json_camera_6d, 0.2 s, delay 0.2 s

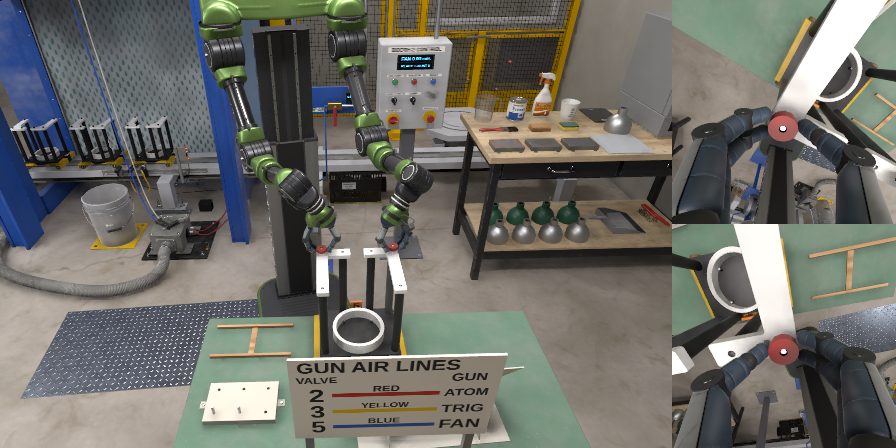R -46 76 1450, 0 83 56, -100 -3 5, 30, tips 0 -25 145, 12 22 146, -12 23 146. L 180 68 1453, 2 82 57, -89 27 -35, 29, tips 0 24 145, 12 -22 145, -12 -23 146. Base. Camera 1221, -2 -83 -56
{"right": {"position": [-0.046, 0.076, 1.450], "rotation": [-0.062, 0.560, -0.826, -0.998, -0.032, 0.053], "gripper": 0.030, "thumb": [0.000, -0.025, 0.145], "index": [0.012, 0.022, 0.146], "middle": [-0.012, 0.023, 0.146]}, "left": {"position": [0.180, 0.068, 1.453], "rotation": [0.446, 0.502, -0.741, -0.895, 0.272, -0.354], "gripper": 0.029, "thumb": [0.000, 0.024, 0.145], "index": [0.012, -0.022, 0.145], "middle": [-0.012, -0.023, 0.146]}, "base": [0.000, 0.000, 0.000]}

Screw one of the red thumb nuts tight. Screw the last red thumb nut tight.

{"right": {"position": [-0.045, 0.074, 1.450], "rotation": [0.819, 0.312, -0.481, -0.573, 0.472, -0.670], "gripper": 0.030, "thumb": [0.000, -0.024, 0.145], "index": [0.012, 0.022, 0.146], "middle": [-0.012, 0.023, 0.146]}, "left": {"position": [0.180, 0.068, 1.453], "rotation": [0.994, 0.047, -0.096, -0.106, 0.564, -0.819], "gripper": 0.031, "thumb": [0.000, 0.025, 0.145], "index": [0.012, -0.023, 0.146], "middle": [-0.012, -0.024, 0.146]}, "base": [0.000, 0.000, 0.000]}
